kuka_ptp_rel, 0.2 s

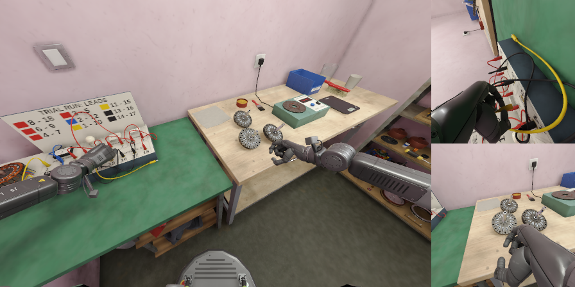R joints 60 74 -78 111 81 -23 51, 460 -229 990, 2 67 -74, 100 -3 0, 12, tips 17 28 106, 18 66 108, 6 43 74, -10 40 66, -22 39 60. L joints 50 82 -80 100 -29 -23 43, 510 512 960, 66 62 -43, -68 73 0, 1, tips 19 -35 106, 19 -56 108, 7 -45 63, -10 -43 56, -22 -42 51. Torso joints 365. Base. Head 0 45. Camera 74 1 1459, 70 0 -71, 0 -100 0

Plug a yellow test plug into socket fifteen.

R: PTP_REL {A1 0.01, A2 -0.01, A3 0.00, A4 0.03, A5 -0.08, A6 -0.02, A7 0.08}
R: GRIP(11.8)
L: PTP_REL {A1 1.00, A2 -0.25, A3 -1.65, A4 -0.55, A5 -1.75, A6 0.05, A7 1.45}
L: GRIP(0.0)
L: SET_thumb({thumb_x -1.9, thumb_y 4.8, thumb_z 3.0})
L: SET_index({index_x -1.2, index_y -3.1, index_z 2.2})
